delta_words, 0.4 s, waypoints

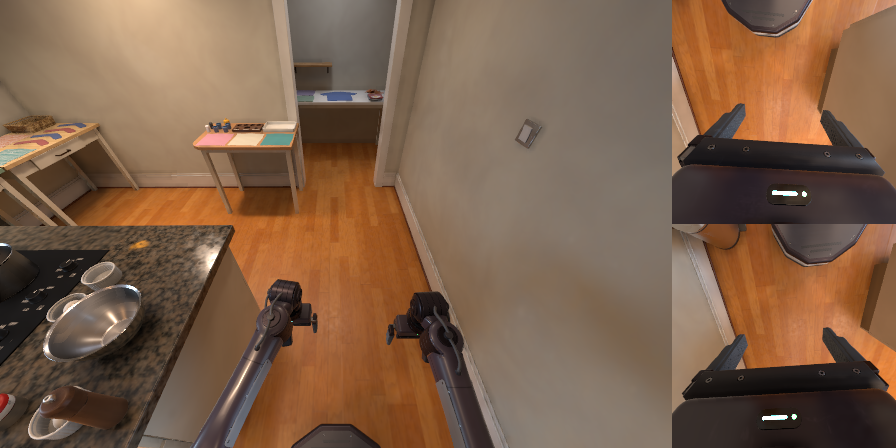R 218 711 251, 0 100 0, -100 0 0, 110. L -126 722 289, 0 100 0, -100 0 0, 110. Base. Head 0 43. Camera 1588, 0 68 73, 100 0 0

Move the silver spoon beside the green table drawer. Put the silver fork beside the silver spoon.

R near 1 tipaway 0 L near 1 tipaway 0 B549500500 E500500
